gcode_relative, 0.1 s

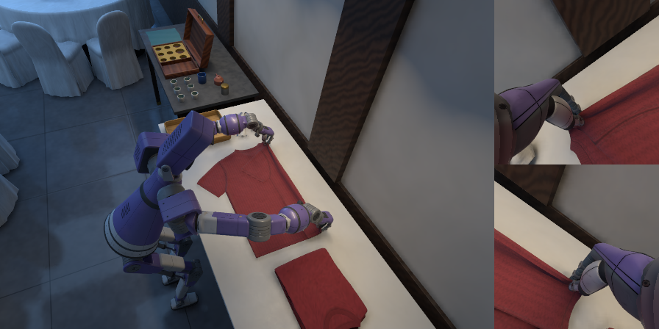R 719 -308 51, 1 0 -100, 100 -1 1, 0, tips 16 37 125, 22 51 126, 9 53 126, -12 47 122. L 721 309 48, 1 -1 -100, -100 0 -1, 0, tips 16 -38 125, 21 -53 126, 7 -53 126, -13 -48 122. Base. Camera 15 -905 1416, 29 60 -75, 92 -39 4

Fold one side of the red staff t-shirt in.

T1 G91 G1 X4.0 Y0.7 Z-4.9 A0.0 B0.3 C0.0 S0.0
T2 G91 G1 X3.8 Y-0.2 Z-5.0 A-0.2 B0.3 C0.0 S0.0
